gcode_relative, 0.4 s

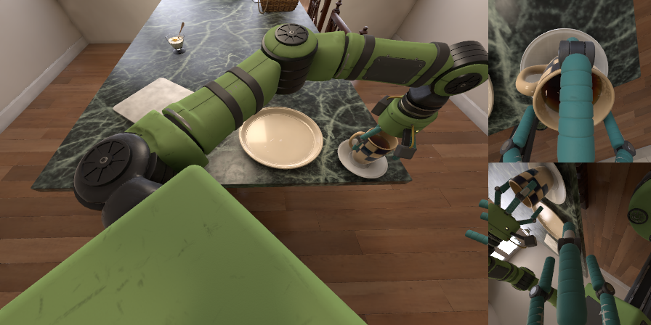R 428 -213 167, 19 75 -64, -16 -62 -77, 52. L 568 -29 77, 13 -4 -99, 77 -63 13, 102. Camera 99 47 457, 37 36 -86, 69 -72 0

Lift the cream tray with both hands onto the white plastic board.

T2 G91 G1 X-2.3 Y2.4 Z20.0 A0.0 B0.0 C0.0 S102.0
